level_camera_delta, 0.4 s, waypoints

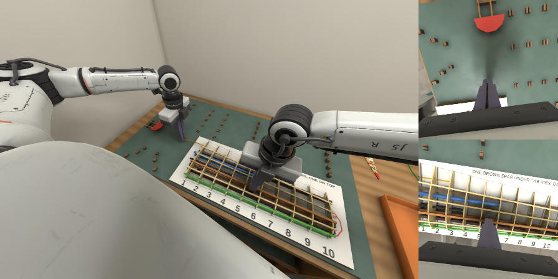R 142 429 183, -1 100 0, 90 1 -43, 0. L -122 454 419, 0 100 0, 43 0 91, 3. Base. Head 34 49. Camera 503, 0 75 66, 100 0 0

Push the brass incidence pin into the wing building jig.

R501504499500500500500 L507500497500500500503 B500500500
